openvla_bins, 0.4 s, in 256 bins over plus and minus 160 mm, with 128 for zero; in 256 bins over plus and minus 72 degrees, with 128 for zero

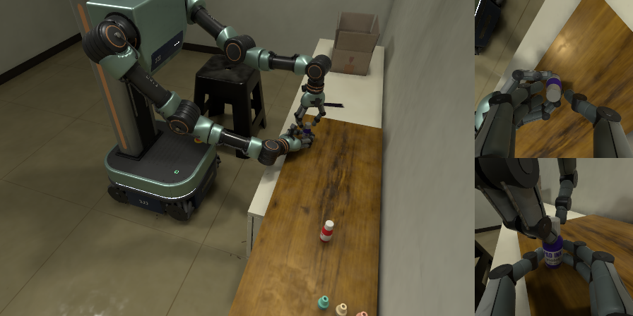R 271 -93 1255, 69 -32 65, 71 47 -52, 23, tips 0 -21 145, 12 19 147, -12 19 147. L 276 -134 1224, 0 73 68, 97 -17 18, 31, tips 0 25 145, 12 -24 147, -12 -24 147. Camera 1240, 0 -73 -68

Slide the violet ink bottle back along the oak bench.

128 128 128 128 128 128 16 128 128 128 128 128 128 128 128 128 127 129 127 128 166 163 63 128 128 128 128 128 128 128 128 128
